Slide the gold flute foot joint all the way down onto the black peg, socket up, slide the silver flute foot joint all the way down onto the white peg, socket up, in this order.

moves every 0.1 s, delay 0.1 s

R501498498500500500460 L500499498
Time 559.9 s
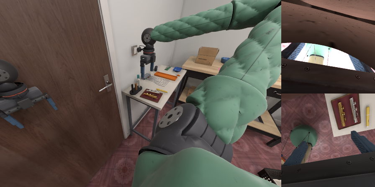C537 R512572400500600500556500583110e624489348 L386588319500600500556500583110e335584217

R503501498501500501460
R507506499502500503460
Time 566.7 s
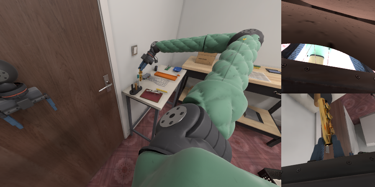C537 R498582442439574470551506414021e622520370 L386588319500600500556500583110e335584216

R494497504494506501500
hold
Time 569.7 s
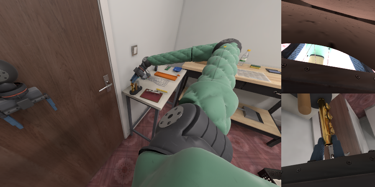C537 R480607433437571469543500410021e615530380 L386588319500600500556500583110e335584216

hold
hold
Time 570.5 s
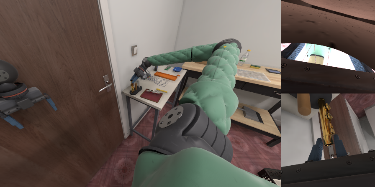C537 R480608433436571469543500410039e615530381 L386588319500600500556500583110e335584216

R500498498
hold
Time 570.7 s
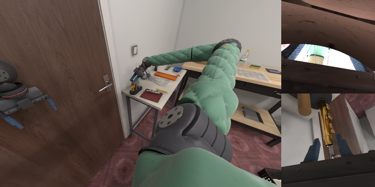C537 R480608433437571469543500410042e615530381 L386588319500600500556500583110e335584216

R501496499
R503495500
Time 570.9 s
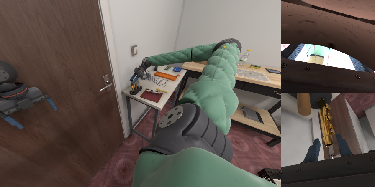C537 R480608433437571469543500410042e615530381 L386588319500600500556500583110e335584216

R507492501
R512489502
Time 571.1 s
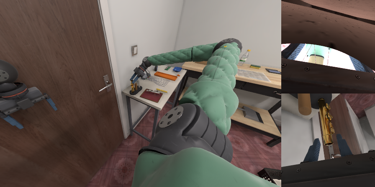C537 R480607433437571469543500410042e615530380 L386588319500600500556500583110e335584216

R518486502502499500500
R525485501504497500500
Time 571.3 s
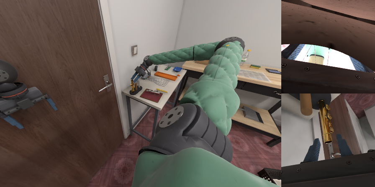C537 R483605434437571469544500410042e616528379 L386588319500600500556500583110e335584216

R533486500507493500500
R540488498512488500500
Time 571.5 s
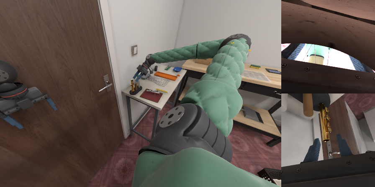C537 R489602435437572470546503411042e618525376 L386588319500600500556500583110e335584216

R545492495518482500500
R547496492524476500500
